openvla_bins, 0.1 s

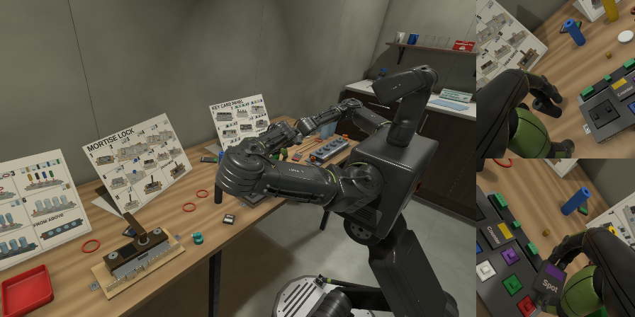R 172 23 1178, -6 87 49, -95 -20 24, 39, tips 15 20 124, 24 74 125, 7 74 125, -10 43 56, -22 41 51. L 67 42 973, -6 86 52, 69 41 -60, 50, tips 15 -14 124, 24 -79 125, 6 -79 125, -10 -40 66, -21 -39 59. Base. Camera 703, 7 -86 -50

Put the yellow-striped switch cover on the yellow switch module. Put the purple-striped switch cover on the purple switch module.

119 134 121 127 148 139 64 128 128 128 128 128 128 128 128 128 128 128 128 128 128 128 125 126 115 127 127 129 133 128 128 128 128 128 128 128 128 128 128 128 128 128 128 128 128 128 128
